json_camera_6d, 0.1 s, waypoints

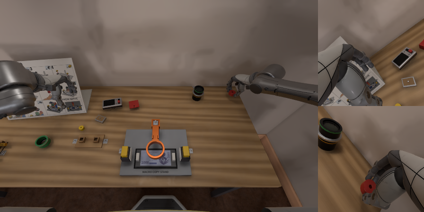R 425 -81 831, 1 61 79, -36 -73 57, 28, tips 15 27 134, 26 71 135, 7 71 135, -11 47 60. L -390 -35 620, 0 62 78, -1 78 -62, 73, tips 11 -7 134, 25 -96 136, 7 -95 135, -11 -43 71. Base. Head 0 52. Camera 678, 0 -62 -79
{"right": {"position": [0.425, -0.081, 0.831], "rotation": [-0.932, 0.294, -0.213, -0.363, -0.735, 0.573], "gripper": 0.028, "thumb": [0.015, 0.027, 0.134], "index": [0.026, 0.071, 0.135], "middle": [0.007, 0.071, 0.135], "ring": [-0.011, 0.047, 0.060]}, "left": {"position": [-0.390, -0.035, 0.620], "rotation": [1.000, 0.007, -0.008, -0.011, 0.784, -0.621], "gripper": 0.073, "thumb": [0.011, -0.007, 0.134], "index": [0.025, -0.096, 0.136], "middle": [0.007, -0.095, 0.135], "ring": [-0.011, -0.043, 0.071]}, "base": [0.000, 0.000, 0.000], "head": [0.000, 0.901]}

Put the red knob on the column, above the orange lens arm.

{"right": {"position": [0.404, -0.077, 0.815], "rotation": [-0.893, 0.356, -0.277, -0.451, -0.702, 0.551], "gripper": 0.012, "thumb": [0.016, 0.053, 0.127], "index": [0.024, 0.057, 0.132], "middle": [0.007, 0.061, 0.131], "ring": [-0.011, 0.046, 0.060]}, "left": {"position": [-0.391, -0.035, 0.620], "rotation": [1.000, 0.017, -0.011, -0.020, 0.787, -0.617], "gripper": 0.073, "thumb": [0.012, -0.007, 0.134], "index": [0.025, -0.096, 0.136], "middle": [0.007, -0.095, 0.135], "ring": [-0.011, -0.043, 0.072]}, "base": [0.000, -0.001, 0.000], "head": [0.000, 0.901]}
